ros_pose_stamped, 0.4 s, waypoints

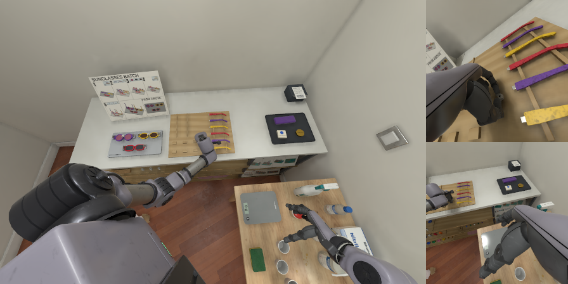R 365 -174 1144, -43 37 -82, 90 28 -34, 96, tips 15 -12 123, 26 105 124, 5 106 125, -16 106 122, -40 102 103. L 451 378 831, 0 0 -100, -45 -90 0, 3, tips 15 -33 108, 22 -57 110, 5 -43 70, -11 -40 63, -27 -38 56. Base. Head 46 65. Camera 202 43 1727, 29 30 -91, 71 -70 0
right_pose: {position: {x: 0.3650, y: -0.1737, z: 1.1440}, orientation: {x: -0.599, y: -0.743, z: -0.012, w: 0.297}}
right_gripper: {position: 0.0960}
right_thumb: {thumb_x: 0.0150, thumb_y: -0.0121, thumb_z: 0.1231}
right_index: {index_x: 0.0259, index_y: 0.1054, index_z: 0.1244}
right_middle: {middle_x: 0.0050, middle_y: 0.1063, middle_z: 0.1253}
right_ring: {ring_x: -0.0161, ring_y: 0.1062, ring_z: 0.1217}
right_little: {little_x: -0.0397, little_y: 0.1020, little_z: 0.1032}
left_pose: {position: {x: 0.4512, y: 0.3780, z: 0.8312}, orientation: {x: -0.973, y: 0.229, z: 0.001, w: 0.000}}
left_gripper: {position: 0.0026}
left_thumb: {thumb_x: 0.0154, thumb_y: -0.0326, thumb_z: 0.1077}
left_index: {index_x: 0.0218, index_y: -0.0571, index_z: 0.1096}
left_middle: {middle_x: 0.0050, middle_y: -0.0432, middle_z: 0.0703}
left_ring: {ring_x: -0.0114, ring_y: -0.0402, ring_z: 0.0626}
left_little: {little_x: -0.0271, little_y: -0.0378, little_z: 0.0563}
base: {forward: 0.0000, left: 0.0000, turn_left: 0.000}
head: {pan: 0.794, tilt: 1.137}

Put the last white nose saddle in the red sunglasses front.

right_thumb: {thumb_x: 0.0150, thumb_y: -0.0120, thumb_z: 0.1231}
right_ring: {ring_x: -0.0161, ring_y: 0.1062, ring_z: 0.1218}
left_pose: {position: {x: 0.4507, y: 0.3774, z: 0.8446}, orientation: {x: -0.973, y: 0.229, z: 0.001, w: 0.000}}
left_gripper: {position: 0.0006}
left_thumb: {thumb_x: 0.0165, thumb_y: -0.0383, thumb_z: 0.1056}
left_index: {index_x: 0.0218, index_y: -0.0511, index_z: 0.1072}
left_middle: {middle_x: 0.0050, middle_y: -0.0432, middle_z: 0.0653}
left_ring: {ring_x: -0.0114, ring_y: -0.0403, ring_z: 0.0586}
left_little: {little_x: -0.0272, little_y: -0.0388, little_z: 0.0530}
base: {forward: 0.0000, left: 0.0003, turn_left: 0.000}
